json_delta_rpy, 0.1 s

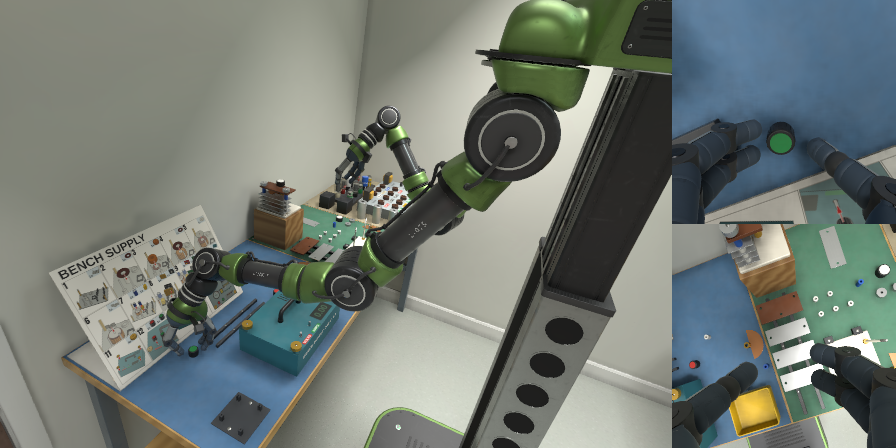R 535 -266 1123, 37 -4 -93, -26 -96 -6, 42, tips 0 -30 145, 12 29 147, -12 29 146. L 648 335 830, 0 0 -100, 51 86 0, 36, tips 0 27 145, 12 -26 147, -12 -26 147. Base. Camera 85 817 1556, 35 -82 -46, -90 -43 9

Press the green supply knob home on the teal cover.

{"left": {"position": {"x": 0.3, "y": 0.1, "z": -1.4}}}
